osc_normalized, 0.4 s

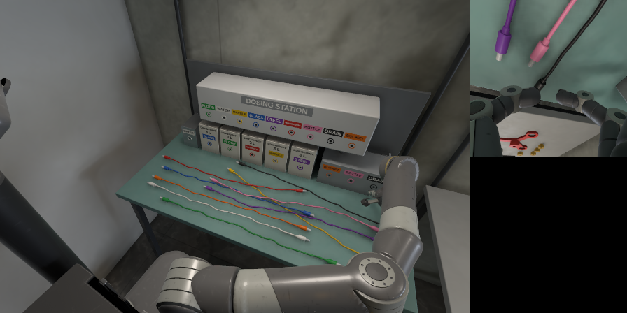R 671 -432 872, 17 -24 -96, 90 43 6, 20, tips 0 -23 158, 30 125 157, 0 20 160, -30 125 157. Base. Camera -73 -213 1648, 65 40 -65, 50 -86 -2

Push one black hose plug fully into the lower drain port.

[0.008, -0.033, -0.010, -0.059, 0.000, -0.354, 0.74, 0.000, 0.000, 0.000, 0.000, 0.000, 0.000, 0.000, 0.000, 0.000, 0.000, 0.000, 0.000, 0.000, 0.000, 0.000]
